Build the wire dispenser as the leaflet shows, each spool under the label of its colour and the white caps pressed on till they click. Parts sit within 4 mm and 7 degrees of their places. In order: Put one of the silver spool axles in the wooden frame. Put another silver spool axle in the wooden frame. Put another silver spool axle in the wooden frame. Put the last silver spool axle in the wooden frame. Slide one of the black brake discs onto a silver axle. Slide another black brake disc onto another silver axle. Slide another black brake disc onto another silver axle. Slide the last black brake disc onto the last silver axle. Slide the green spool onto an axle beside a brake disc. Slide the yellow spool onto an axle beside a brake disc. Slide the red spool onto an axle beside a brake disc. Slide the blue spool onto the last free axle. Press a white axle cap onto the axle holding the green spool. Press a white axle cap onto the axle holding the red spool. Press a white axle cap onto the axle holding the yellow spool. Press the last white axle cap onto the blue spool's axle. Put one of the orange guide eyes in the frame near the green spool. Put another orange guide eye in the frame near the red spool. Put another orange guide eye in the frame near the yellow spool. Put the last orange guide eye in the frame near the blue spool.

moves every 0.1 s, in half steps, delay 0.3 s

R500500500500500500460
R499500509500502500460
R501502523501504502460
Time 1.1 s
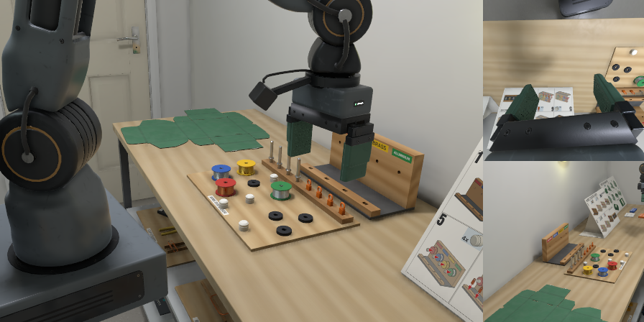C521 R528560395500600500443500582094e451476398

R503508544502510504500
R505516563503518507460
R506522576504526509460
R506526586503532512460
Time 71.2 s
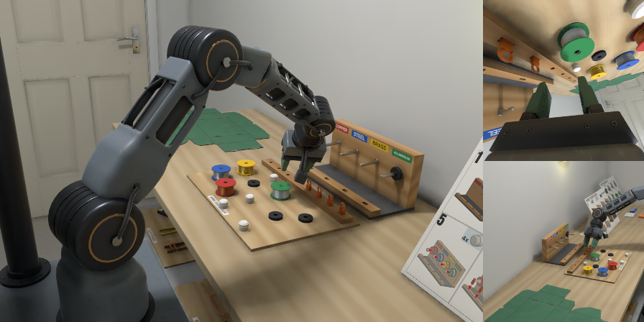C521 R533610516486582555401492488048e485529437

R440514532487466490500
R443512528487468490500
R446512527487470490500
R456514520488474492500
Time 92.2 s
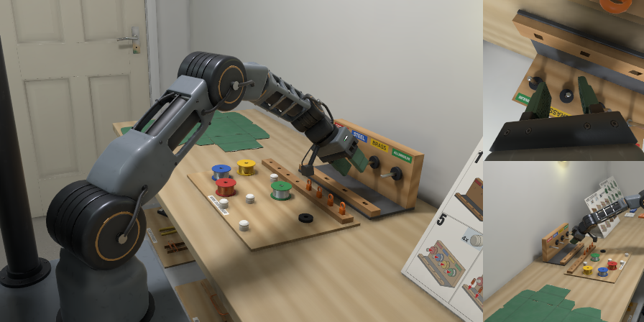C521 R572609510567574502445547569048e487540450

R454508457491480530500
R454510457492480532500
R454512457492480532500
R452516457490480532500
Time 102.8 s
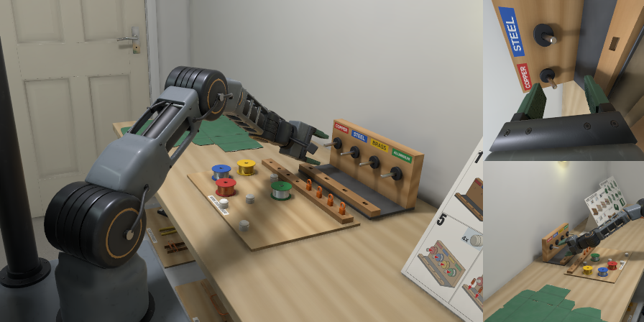C521 R555610547581547535468585459066e478549462

R466504465484492535500
R467504462484490535500
R467504462484490535500
R465504463486490534500
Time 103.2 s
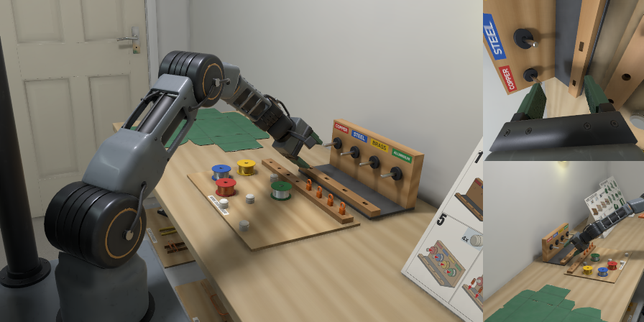C521 R548611540565569530451569447066e477541458

R465504463487488536500
R464502461487488536500
R466502460489488535500
R466502460489488537500
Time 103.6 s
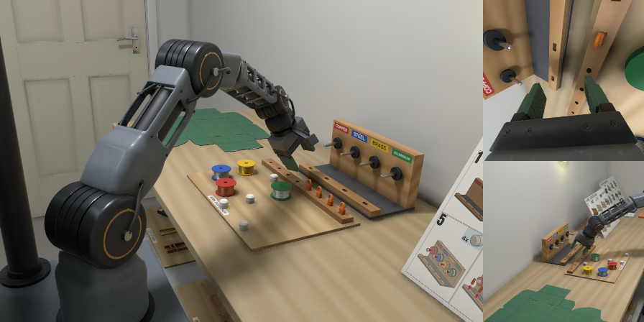C521 R541611532544586526440549437066e477536453

R469504461489486537500
R469504461491486534500
R471504462492488534500
R475504465492488534500
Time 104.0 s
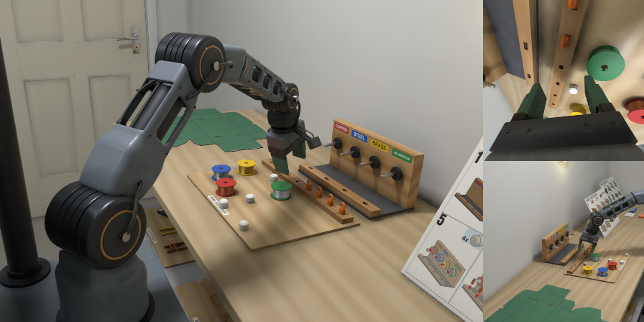C521 R533612523518596521436527428066e478533449

R479508472495488528500
R483510479497490523500
R490516487497494514500
R497522493
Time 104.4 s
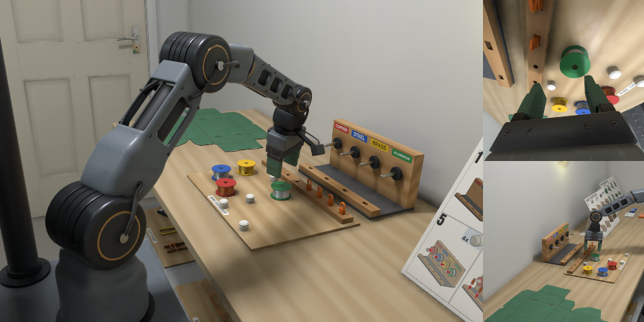C521 R527612516492598516439508421066e481533446

R498518496499500503500
R499510498
hold
hold
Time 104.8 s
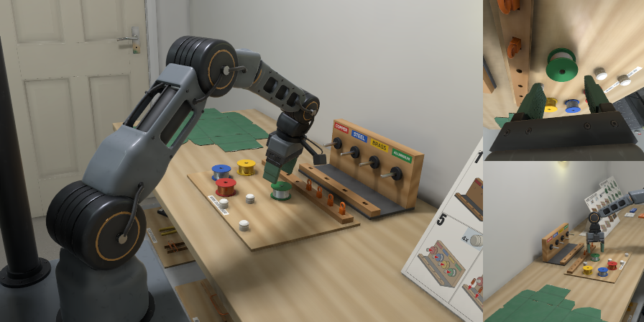C521 R524616513480597514443500418066e483534446

hold
R500512500499500498500
R502524499
R502536499
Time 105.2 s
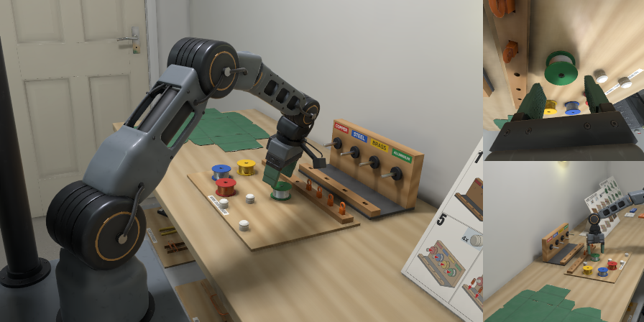C521 R524617512479597513443499418066e484535447

R502540499499502498500
R502536499
R500524500
R500514500
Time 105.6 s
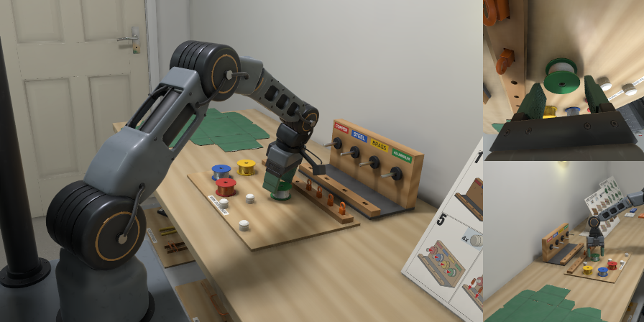C521 R524623512480597513443499418066e484536448

R500508500
hold
hold
R500504500500500500460
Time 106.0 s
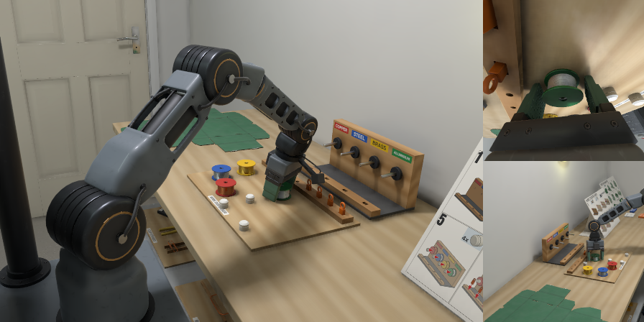C521 R524627512481597513442500418066e485538449

R500504500500500500460
R500504500501500502460
R500504500501500502460
R500506500500500500460
R500506500500500500490
R500498500500500500490
R502484499499498498490
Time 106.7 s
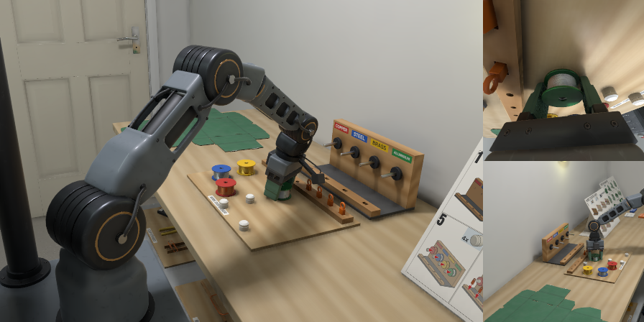C521 R524627512481597513442499418054e485539449

R505470496499496492500
R514464492495494483500
R521470487494492474500
R524474486491490469500
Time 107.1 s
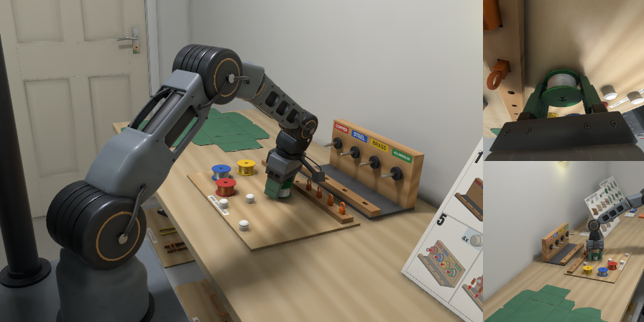C521 R525625512482598512443500418053e485538449

R526476485491490467500
R528480484492488464500
R530482483492486464500
R528482484492486464500
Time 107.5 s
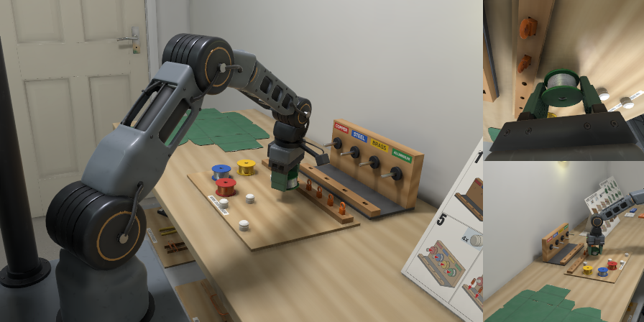C521 R529619509501600507449506414053e481533447

R528484484492486464500
R528486484492486464500
R530488483490486465500
R528488484492484466500
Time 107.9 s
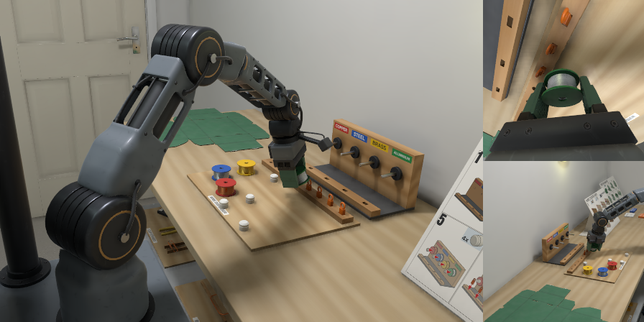C521 R535615506526596502461513409053e477529444

R528488484492484466500
R528488484492484466500
R530490483492482466500
R532492482491482467500
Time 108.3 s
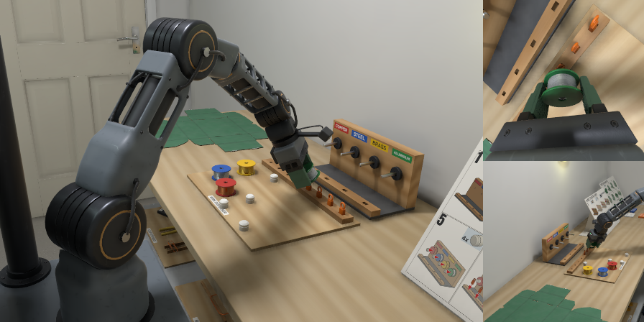C521 R542612502549587502476515404053e474527443

R530492483491482467500
R530492483492480466500
R530492483493480468500
R531494485491480469500
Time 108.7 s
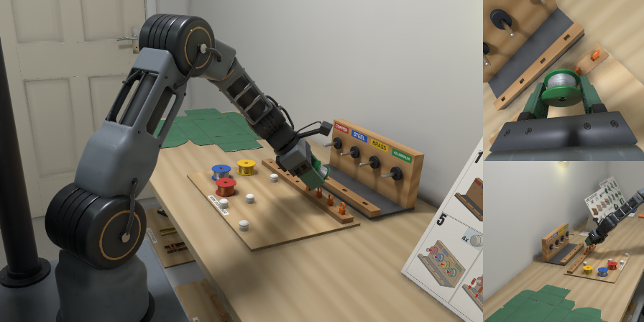C521 R548611499568573504492513401053e473525441

R530496488491480469500
R531498485492478471500
R532498484492476471500
R534500483491476469500
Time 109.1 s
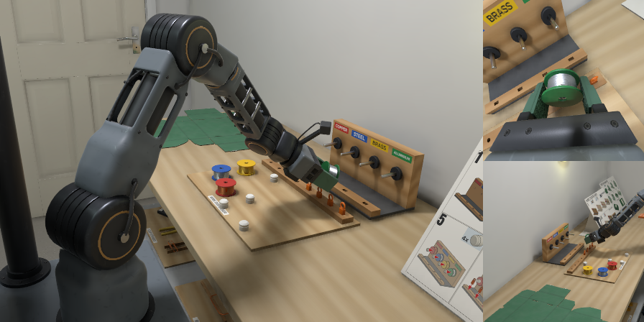C521 R554610496582556512510507401053e474525440

R534504488492476471500
R537506489493476473500
R539506490492478475500
R538506493493482479500
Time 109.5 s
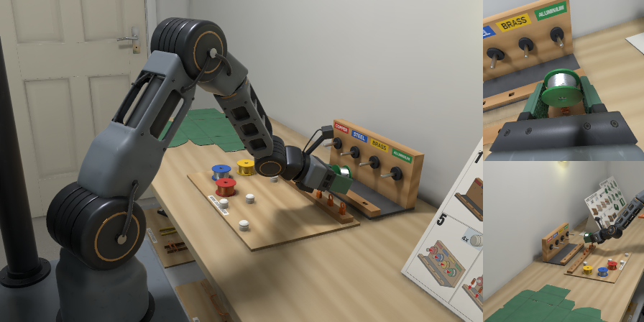C521 R561610492589538524527497404053e478526439

R535506501496488486500
R531502507498494494500
R523500508
R513500505
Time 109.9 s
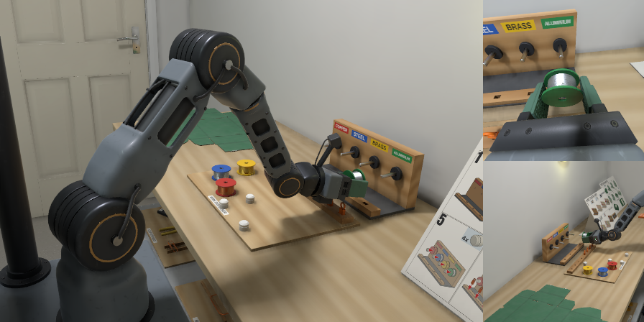C521 R569611491590525536540487409053e486530439

hold
R503498501
hold
hold
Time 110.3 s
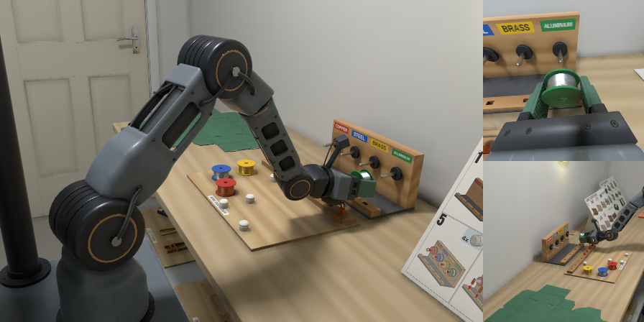C521 R574612492589524537541486410053e489533439

hold
R510500504
R522498510
R533500517500498500500
R540500518502498499500
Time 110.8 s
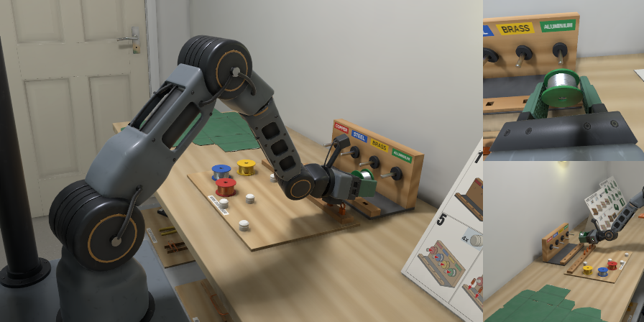C521 R574612492589524537541486410053e489533439

R543500519
R537500517
R537498517
R543496519
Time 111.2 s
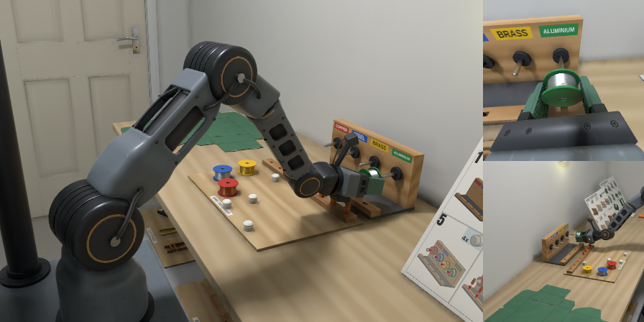C521 R580611495589524538542486410053e492536440

R551494524
R544496523
R525504513
R509496505
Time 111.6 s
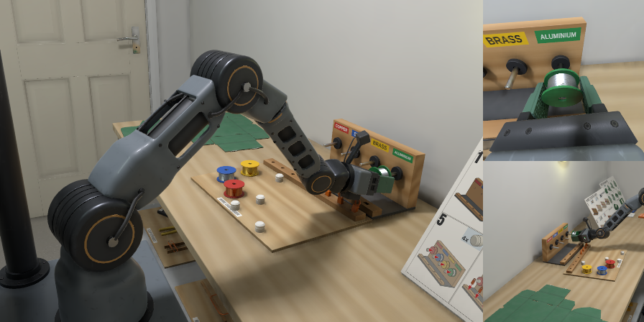C521 R587612498589526538542486410053e495540442

R503498501
hold
hold
hold
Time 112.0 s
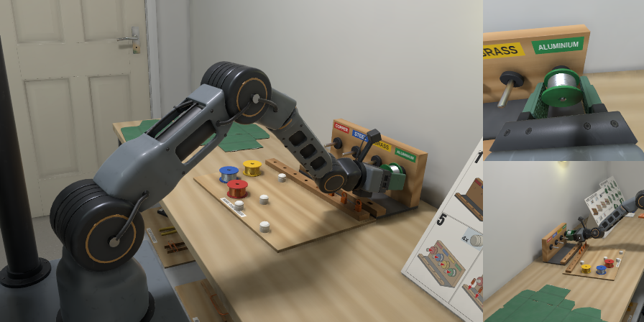C521 R593611502589524538542486410053e498545443

hold
R503500501500496500500
R505500502500490500500
R508500503
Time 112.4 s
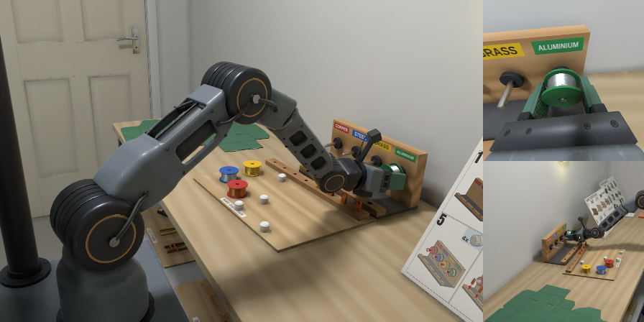C521 R594611502589524538542486410053e498545443

R510500504
R510500504
R510500502
R505500502
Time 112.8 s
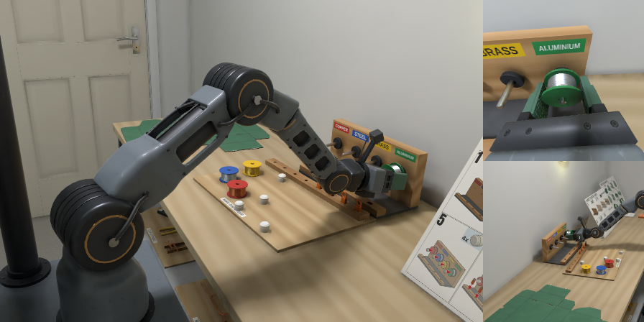C521 R594611502587524542546486412053e498545442

hold
hold
R501500502500500500513
hold
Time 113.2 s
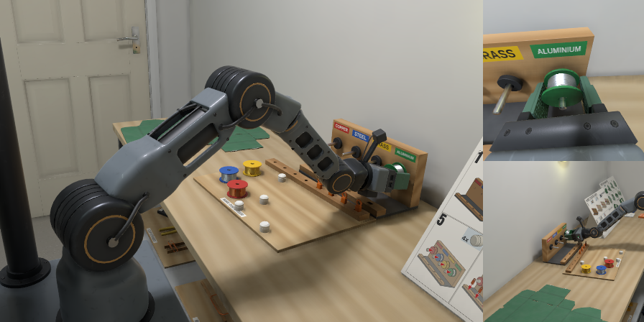C521 R596611503587524542546487412053e499546442

hold
hold
hold
hold
R494500496
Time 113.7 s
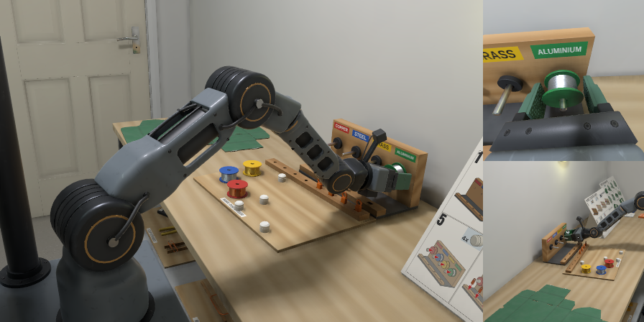C521 R596611503588524542546487412066e499547443

R480498489
R466496486502504506500
R455494486505512513500
R449494491508518518500
R445494499507522523500
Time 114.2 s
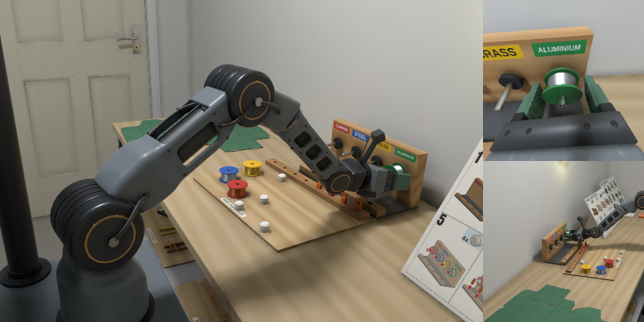C521 R594611502587524542546486412066e498545442

R447492503509526527500
R449492508509526527500
R453496511509522527500
R454498515509520527500
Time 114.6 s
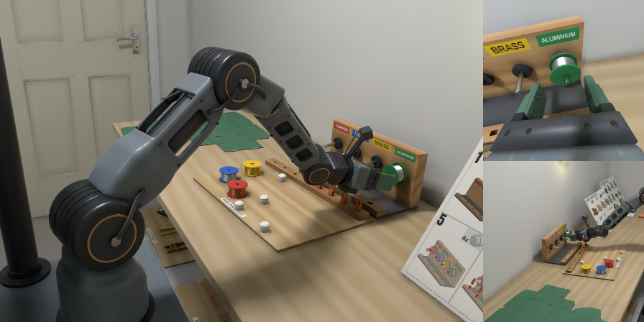C521 R584610500588533533536496407066e491537442

R453496517507520527500
R452496520507520527500
R448498522507520527500
R447500524508520529500
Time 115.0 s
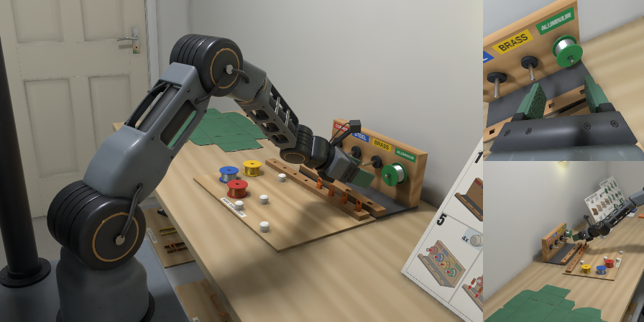C521 R573608502585548521519508402066e484533443

R444498528509520531500
R441500531508520534500
R439500534508520536500
R437502537508518536500
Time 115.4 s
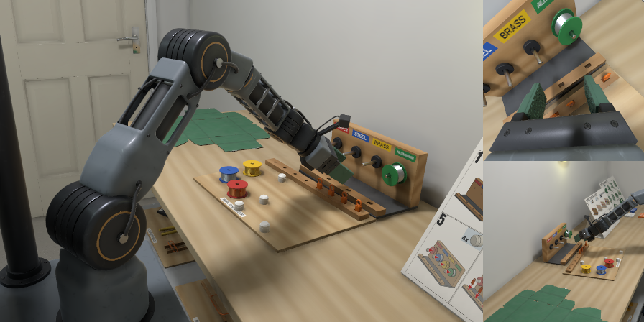C521 R563608507577563511502515401066e480531445

R436502540508516536500
R435504542508516536500
R436504544508516536500
R435504547509516537500
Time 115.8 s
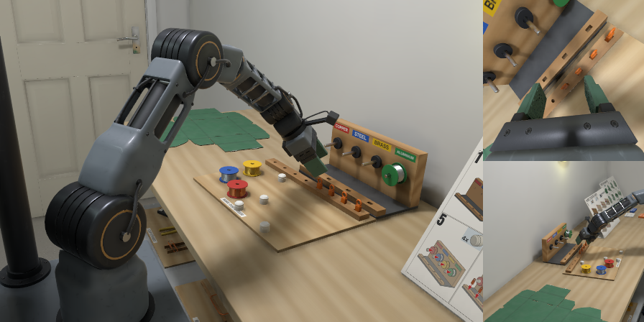C521 R550607514560580506483519403066e476531448

R435502547509514537500
R435504547509512537500
R436506549508512536500
R438506548507512536500
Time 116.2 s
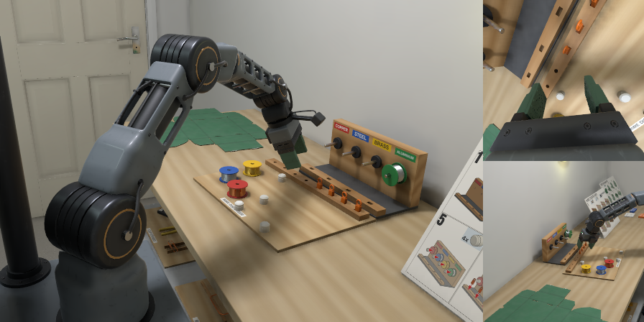C521 R536608524538592505467519408066e475535452

R437508550507510538500
R438508550509510537500
R440510549509510537500
R443512545508508536500
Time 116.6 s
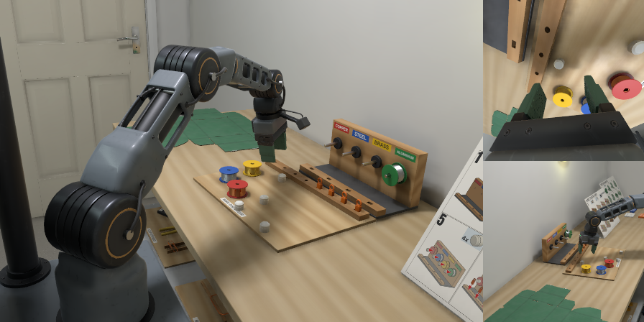C521 R522609534513599508454513412066e476540458

R450514541509506531500
R460516534507506527500
R472518522504504520500
R486524512503502512500
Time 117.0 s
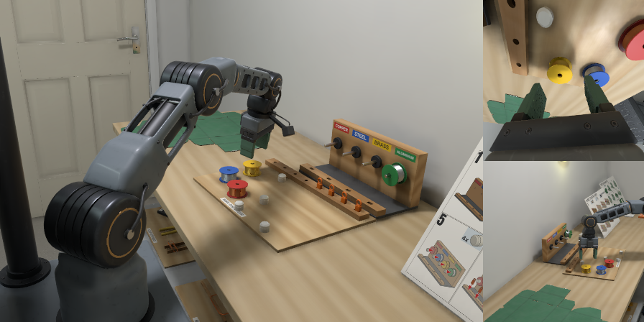C521 R508611545487598514446505416066e477549463

R495522504
R500516500
R502508499
hold
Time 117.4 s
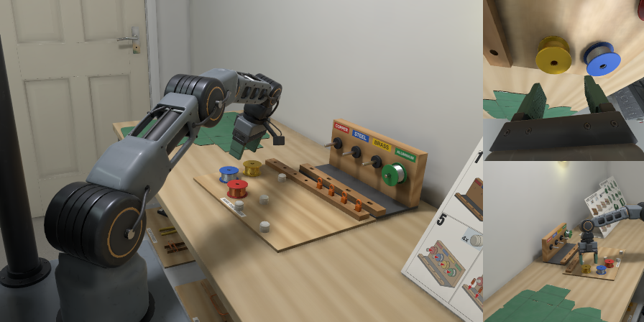C521 R502614550473594518443500418066e478555466

hold
hold
R510498498500504500500
R520498496500508500500
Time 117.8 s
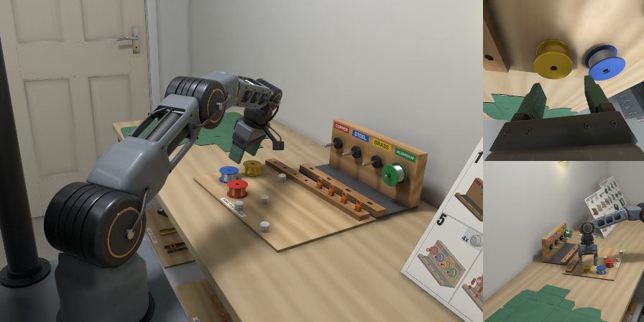C521 R502617550472594519443500418066e478556466

R526508496500512500500
R523520497500514500500
R514534496
R504542498
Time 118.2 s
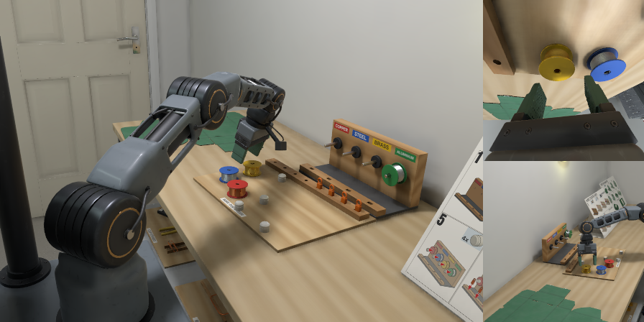C521 R505617550473594520440500420066e479556466

R500536500
R500524500
R500514500
R500510500
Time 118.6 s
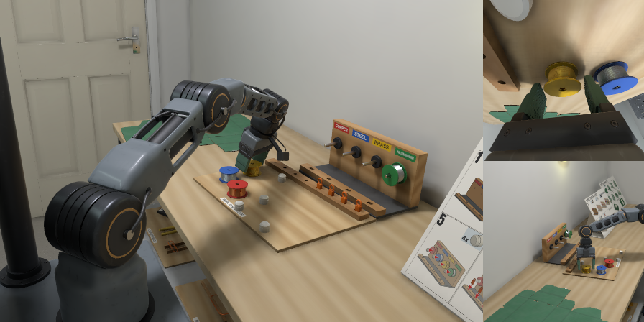C521 R507624549474594521436499423066e480558466

R500506500
hold
hold
R500504500500500500460
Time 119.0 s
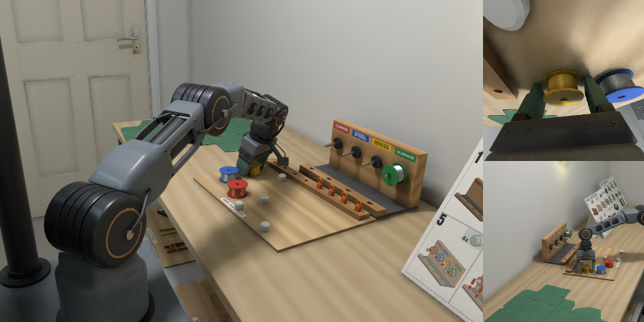C521 R507627549474594521436500423066e481559467

R500504500500500500460
R500504500500500500460
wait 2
R500504500500500500460
R500504500500500500490
R500504500500500500490
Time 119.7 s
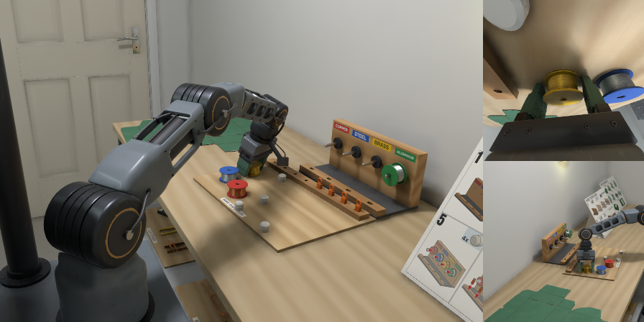C521 R507627549474594521436500423055e481559467

R500496500499500498490
R502484499
R508472494499500492500
R518466486497498482500
R524468479495496472500
